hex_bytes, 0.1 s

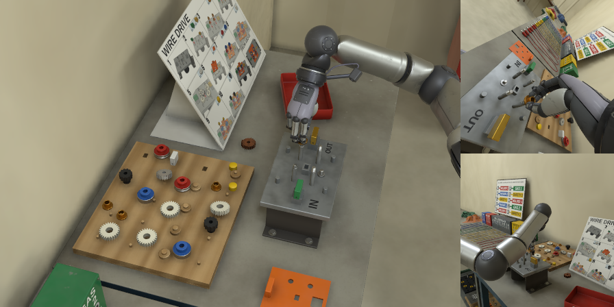R 160 917 994, 0 100 0, -45 0 -89, 8, tips 13 29 105, 20 50 105, 5 50 105, -8 36 47. Base. Camera 1075, 0 70 71, 100 -1 0

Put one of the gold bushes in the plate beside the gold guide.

8027F480F7DD7F9800FFF800800800800800800800800800800800800800800800
